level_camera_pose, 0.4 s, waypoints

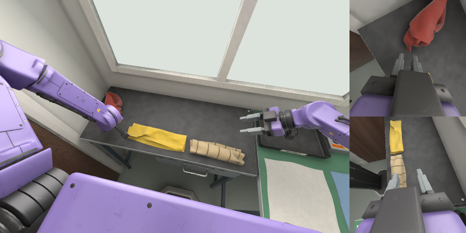R 278 510 274, -74 64 17, 23 0 97, 49. L -306 621 350, -32 86 39, 78 0 63, 23. Base. Head 12 58. Camera 1478, 0 85 53, 100 0 0
R570628319426564517523500597049 L423655337468586539578500563023 B500500500 E500500

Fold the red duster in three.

L420664342468586539577500563026
